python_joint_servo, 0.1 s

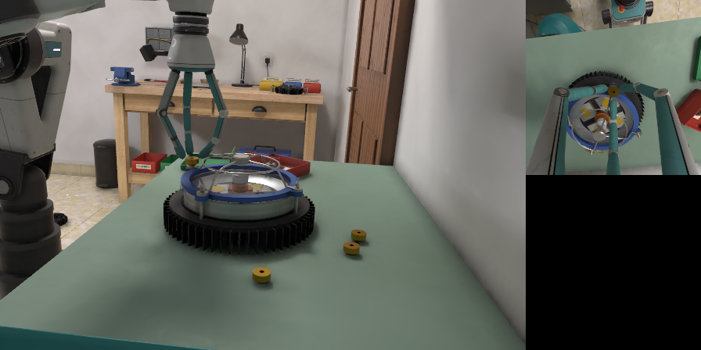R joints 109 54 -79 136 109 -99 32, 439 -161 112, 0 0 -100, 62 78 0, 29, tips 0 -20 199, 18 10 200, -18 11 199. Torso joints 255. Base. Camera 612 -910 294, -5 96 -28, 100 7 4
arm.servo_j([1.901, 0.942, -1.385, 2.365, 1.911, -1.726, 0.564])
arm.gripper.move(0.029)
arm.move_thumb(0.000, -0.020, 0.199)
arm.move_index(0.018, 0.010, 0.200)
arm.move_middle(-0.018, 0.011, 0.199)
torso.move(0.255)
base.move(0.000, 0.000, 0.000)

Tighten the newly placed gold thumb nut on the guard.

arm.servo_j([1.854, 0.936, -1.329, 2.364, 1.907, -1.759, -0.107])
arm.gripper.move(0.028)
